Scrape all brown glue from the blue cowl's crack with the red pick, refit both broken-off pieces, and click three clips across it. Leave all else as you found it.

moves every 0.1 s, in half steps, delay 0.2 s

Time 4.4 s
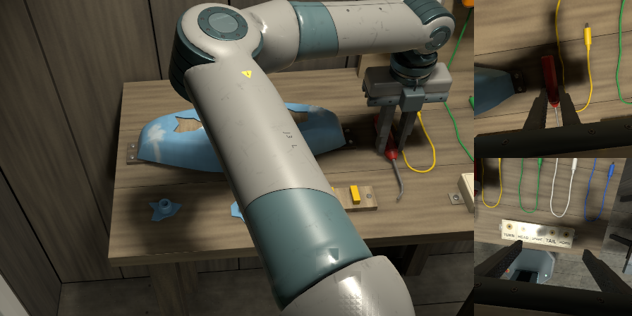C549 R631658395500600500600500507128e713602378 L563691420500600500600500507022e489606382

L496472499502500499500e499480496
L483448505504500499500
L468424512508500500500
L452402521513500500500
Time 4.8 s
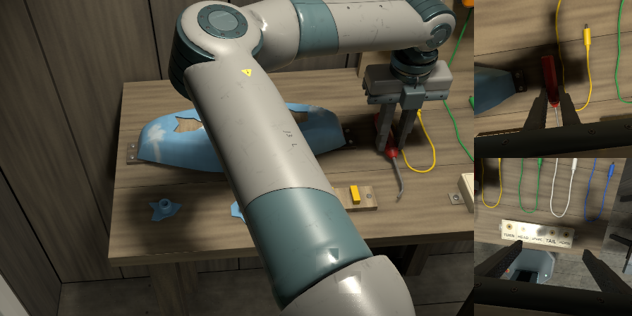C549 R631658395500600500600500507128e713602378 L562688421500600500600500507022e489604381

L439390527515500502500
L423400534517498501500
L406418542517500501500e443464457
L389446549517500501500e436480455
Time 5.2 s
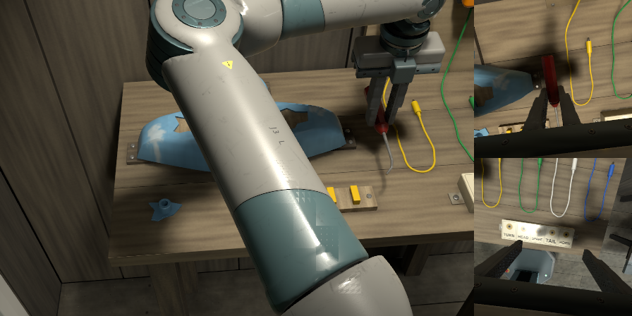C549 R631658395500600500600500507128e713602378 L554672425500600508600500507022e481595376

L379466554518500503500
L373474558518500503500
L373478556518500503500
L382476551517500501500
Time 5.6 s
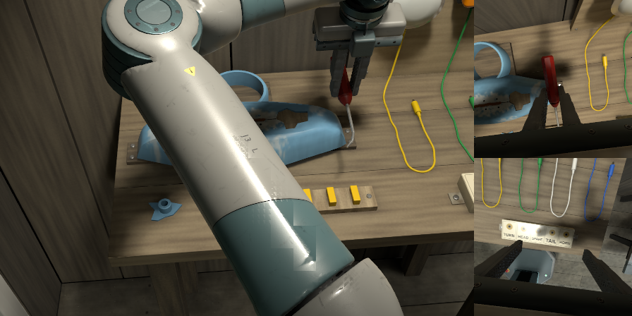C549 R631658395500600500600500507128e713602378 L536665433499599517600500507022e470593368

L398480544515500502500e456506466
L432484529e475502479
hold
L489494504
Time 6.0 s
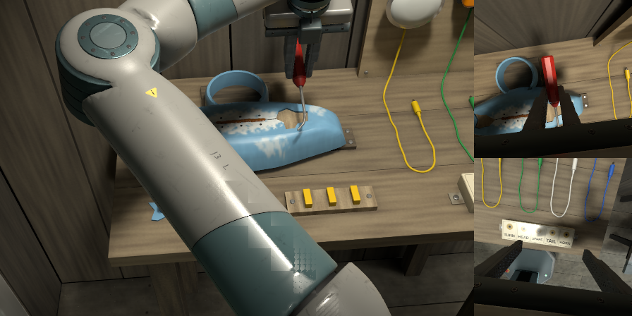C549 R630658395500600500600500507128e713602378 L518662441499597525600499507022e462594362

hold
hold
hold
hold
L501498497
